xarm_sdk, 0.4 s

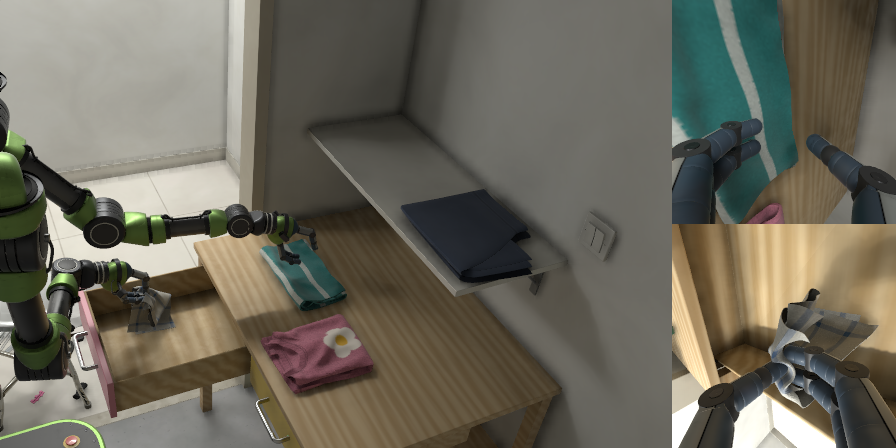R 406 178 732, 64 3 -77, -77 -4 -64, 0, tips 0 -5 142, 12 8 144, -12 7 145. L 845 69 839, 62 -12 -77, 75 -20 63, 44, tips 0 31 145, 12 -30 147, -12 -30 147. Base. Camera 53 -1356 2104, 43 69 -58, 88 -46 10
right.set_servo_cartesian([405.8, 178.3, 732.0, -140.3, -0.1, -87.1])
right.set_gripper_position(0)
right.move_thumb(0.0, -4.8, 142.0)
right.move_index(11.5, 8.3, 144.2)
right.move_middle(-11.5, 7.1, 145.4)
left.set_servo_cartesian([845.4, 69.4, 839.3, 140.8, -2.0, 76.7])
left.set_gripper_position(296)
left.move_thumb(0.0, 31.0, 145.3)
left.move_index(11.5, -29.7, 146.5)
left.move_middle(-11.5, -30.3, 146.6)
base.move(0.0, 0.0, 0.0)

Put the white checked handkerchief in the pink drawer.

right.set_servo_cartesian([401.5, 188.5, 731.1, -142.0, 0.0, -87.1])
right.move_thumb(0.0, 10.7, 133.5)
right.move_index(11.5, -3.5, 139.2)
right.move_middle(-11.5, -8.1, 137.9)
left.set_servo_cartesian([845.4, 69.3, 839.4, 140.8, -2.0, 76.7])
left.set_gripper_position(297)
left.move_thumb(0.0, 31.3, 145.2)
left.move_index(11.5, -29.3, 146.6)
left.move_middle(-11.5, -30.2, 146.6)
base.move(-0.1, 0.0, 0.0)
